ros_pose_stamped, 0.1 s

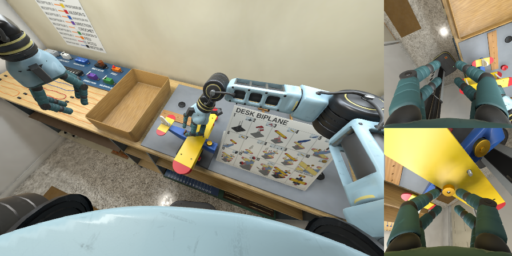R 419 38 215, -13 36 -92, -94 -35 0, 28, tips 19 -22 131, 19 22 131, -19 20 131, -19 -21 130. L 359 356 416, 0 0 -100, 80 -60 0, 26, tips 19 21 131, 19 -21 131, -19 -21 131, -19 21 131. Base. Head 5 57. Camera 123 6 692, 54 4 -84, 8 -100 0
right_pose: {position: {x: 0.4192, y: 0.0377, z: 0.2151}, orientation: {x: -0.807, y: 0.557, z: 0.159, w: 0.111}}
right_gripper: {position: 0.0282}
right_thumb: {thumb_x: 0.0185, thumb_y: -0.0224, thumb_z: 0.1309}
right_index: {index_x: 0.0186, index_y: 0.0220, index_z: 0.1311}
right_middle: {middle_x: -0.0186, middle_y: 0.0205, middle_z: 0.1306}
right_ring: {ring_x: -0.0186, ring_y: -0.0206, ring_z: 0.1303}
left_pose: {position: {x: 0.3588, y: 0.3563, z: 0.4163}, orientation: {x: -0.895, y: -0.445, z: 0.001, w: 0.000}}
left_gripper: {position: 0.0262}
left_thumb: {thumb_x: 0.0186, thumb_y: 0.0210, thumb_z: 0.1306}
left_index: {index_x: 0.0186, index_y: -0.0215, index_z: 0.1310}
left_middle: {middle_x: -0.0186, middle_y: -0.0207, middle_z: 0.1310}
left_ring: {ring_x: -0.0186, ring_y: 0.0205, ring_z: 0.1307}
base: {forward: 0.0000, left: 0.0000, turn_left: 0.000}
head: {pan: 0.080, tilt: 0.998}

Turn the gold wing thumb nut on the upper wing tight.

right_pose: {position: {x: 0.4121, y: 0.0331, z: 0.2155}, orientation: {x: -0.940, y: 0.281, z: 0.186, w: 0.056}}
right_gripper: {position: 0.0283}
right_thumb: {thumb_x: 0.0183, thumb_y: -0.0225, thumb_z: 0.1308}
right_index: {index_x: 0.0186, index_y: 0.0226, index_z: 0.1311}
right_middle: {middle_x: -0.0186, middle_y: 0.0218, middle_z: 0.1309}
right_ring: {ring_x: -0.0186, ring_y: -0.0216, ring_z: 0.1303}
left_pose: {position: {x: 0.3589, y: 0.3571, z: 0.4160}, orientation: {x: -0.895, y: -0.445, z: 0.001, w: 0.000}}
left_gripper: {position: 0.0264}
left_thumb: {thumb_x: 0.0186, thumb_y: 0.0218, thumb_z: 0.1306}
left_index: {index_x: 0.0186, index_y: -0.0212, index_z: 0.1309}
left_middle: {middle_x: -0.0186, middle_y: -0.0209, middle_z: 0.1310}
left_ring: {ring_x: -0.0186, ring_y: 0.0201, ring_z: 0.1305}
base: {forward: 0.0000, left: -0.0001, turn_left: 0.000}
